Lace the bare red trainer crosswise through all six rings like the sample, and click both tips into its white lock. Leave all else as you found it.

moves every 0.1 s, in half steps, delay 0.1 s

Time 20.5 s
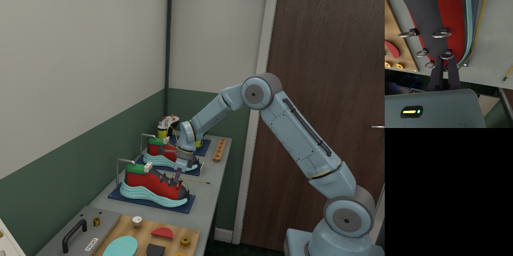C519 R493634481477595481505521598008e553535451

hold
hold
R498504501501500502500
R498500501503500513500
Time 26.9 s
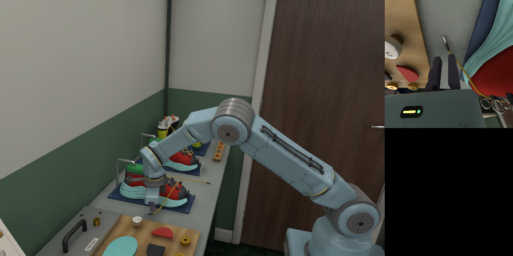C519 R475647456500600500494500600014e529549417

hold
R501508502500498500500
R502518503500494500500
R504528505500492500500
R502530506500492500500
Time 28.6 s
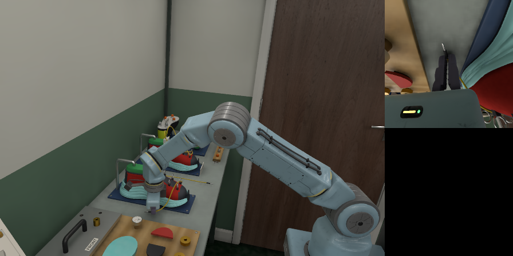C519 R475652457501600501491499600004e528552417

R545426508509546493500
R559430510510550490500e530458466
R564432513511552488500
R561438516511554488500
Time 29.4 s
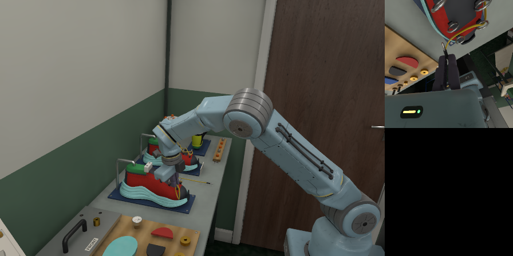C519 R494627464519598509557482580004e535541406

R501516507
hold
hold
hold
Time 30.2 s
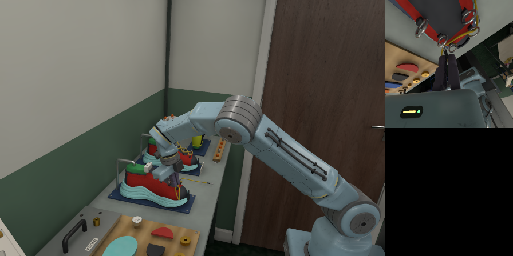C519 R494630468526596504561480577004e531546410

R487502510
R487502510501494502500
R490502510505486506500
R492502509510476513500
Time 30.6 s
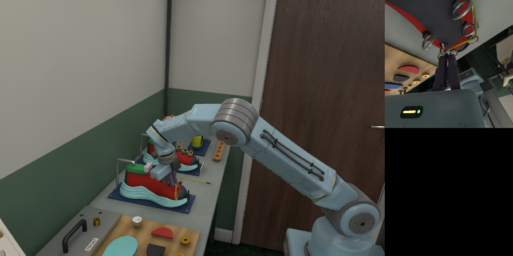C519 R492630470526596506558480579004e530548412

R495504509507470512500
R496504508505468509500
R496506508502470503500
R497504502501474502510
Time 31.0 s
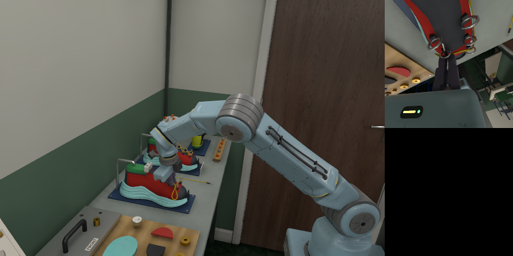C519 R491631472516598515541480589004e532545411

R497502502500484500508
hold
R500502500
R500500500
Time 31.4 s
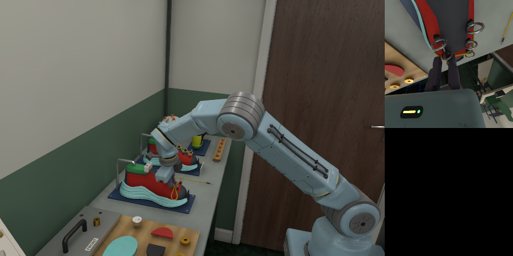C519 R490632472514598517532480592014e533544411

R500490500
R500480500501500502500
R500474497503500508500
R499474496505502516500
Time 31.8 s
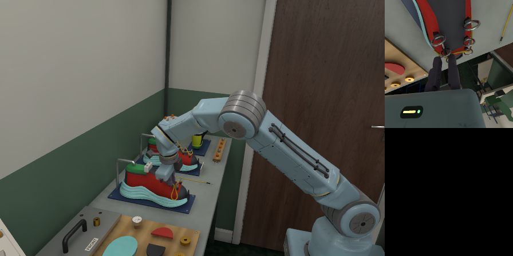C519 R490629472513598517533479592014e534543411

R495480497506502518500
R493488501506500513500
hold
hold
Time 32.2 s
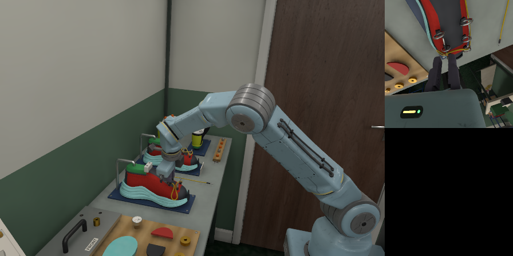C519 R489625472503598521535479591014e537538409

hold
hold
hold
hold
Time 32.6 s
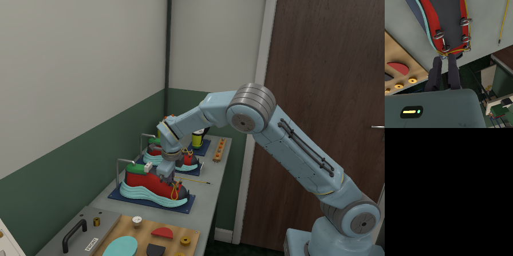C519 R489625472503598521535479591014e538538409

hold
hold
hold
R490500503503502510500
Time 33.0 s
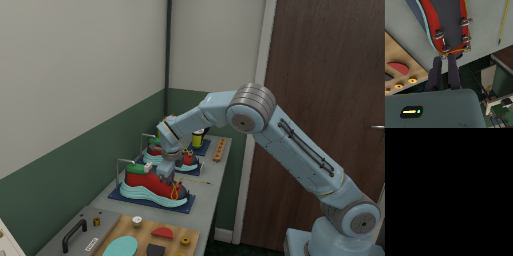C519 R489625472503598521535479591014e538538409

R482498506506504518500
R479500506508506519500
R482506506508504517500
R488514507504502512500
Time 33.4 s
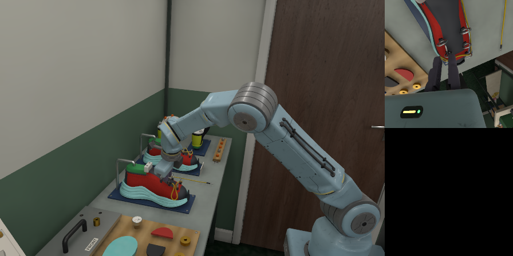C519 R485625473492596525541480589014e538537408

R495520507
R498522507
R498520504e493508511
R498516504e495506509
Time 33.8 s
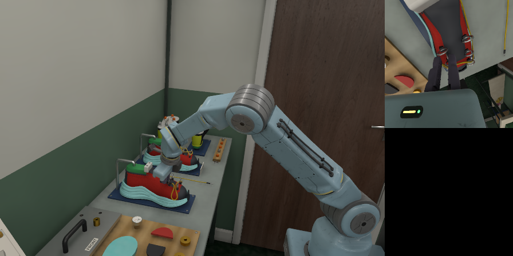C519 R484630474489596527542480589014e537538409

R498512504e495506507
R498508501e497504502
R500506500500500500486e498502501
Re498502501
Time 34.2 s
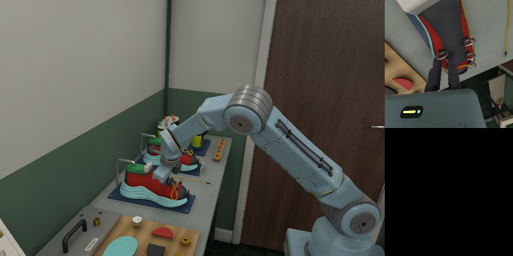C519 R484631475489596527542480589014e536539410

hold
hold
hold
hold
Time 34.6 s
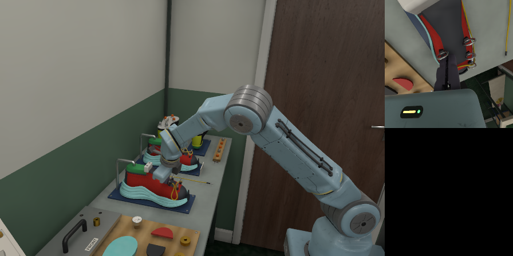C519 R484631475489596527542480589002e536539410

R500504503500500500500
R500500500503500508500
R500496500506498518500
R499494498507490528500
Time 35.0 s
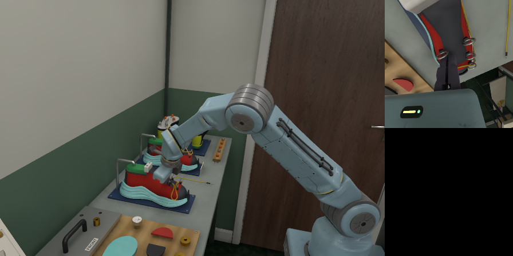C519 R484631475485595528542480588002e537539410

R497492500505484535500
R497492500504486530500
R498494501502490522500
R496498498502490519500
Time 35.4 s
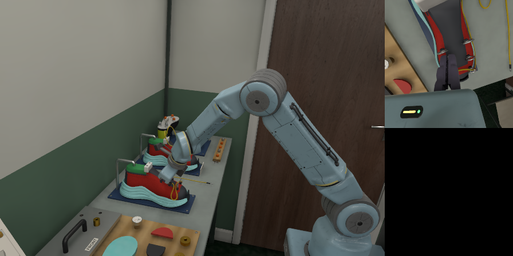C519 R483630475462588529538486592002e546530419

R498498501502490519500
R500498500501492517500
R497496500501492514500
R497498500501492514500
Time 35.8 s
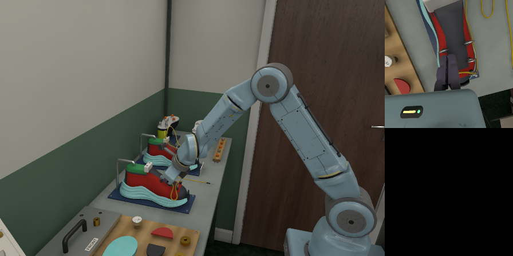C519 R483629475449582527534489594002e556526435

R497498500500492516500e545508586
R497496500501492517500
R496494501502494519500
R494492499504496525500
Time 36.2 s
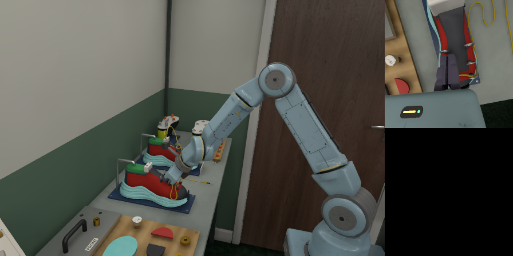C519 R483628475439575525529492595002e565527452

R494490499505498526500
R496490501505500522500
R494488499502500516500
R494486499503500510500
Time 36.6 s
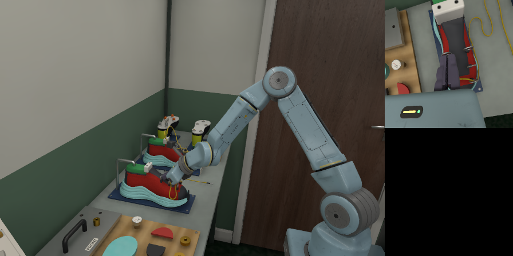C519 R481626475427562527530494595002e571531465

R496490501503500508500
R497496500
hold
hold
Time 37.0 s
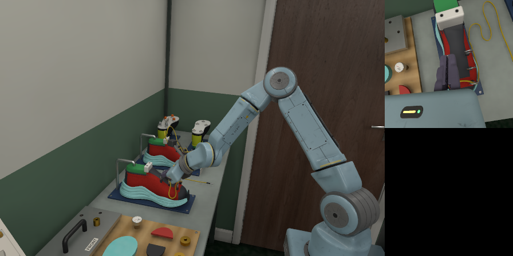C519 R481624475424559528530494595002e573532467

R501496507493502491500
R501492514488506482500
R501490520484508477500
R500490526483508475500
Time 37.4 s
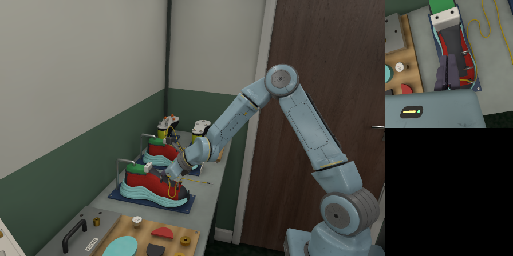C519 R481623477430567526532497595002e572530463

R496490534485506478500
R493494539491502482500
R492498542493500485500
R494504551495500484500
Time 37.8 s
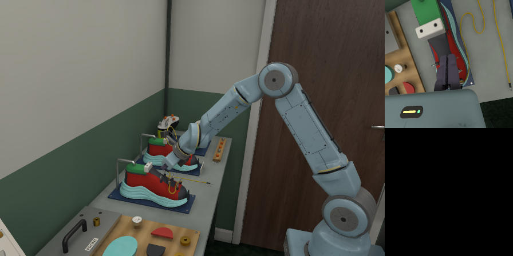C519 R480622485442579521535500594002e564526449

R495510571494502479500
R498524581494502482500
R505542580497500490500
R517558576497500492500
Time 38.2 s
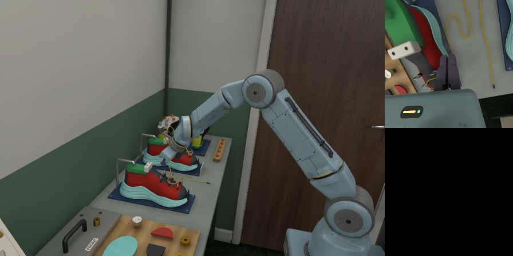C519 R479625499453586518535500594002e553532445

R521564562494498487500
R524564550493498478500e473554537
R523556533490498472500e466554522
R525552526490498467500e460558514
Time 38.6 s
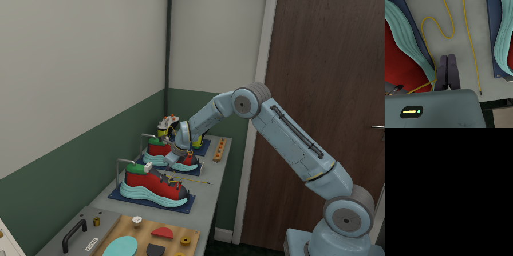C519 R483639512464592513534500594002e548543455

R522552518490496467500e460560511
R514552514490498475500e466560512
R497550512494500487500e473556514
R482538509499500496500
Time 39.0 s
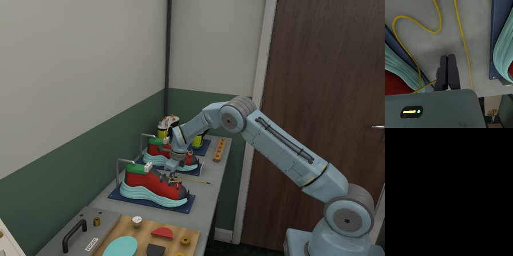C519 R487650516483598505532500595002e540556458

R476520509
R479506506500498500510
R491500502500500500508
R498500501500500500500
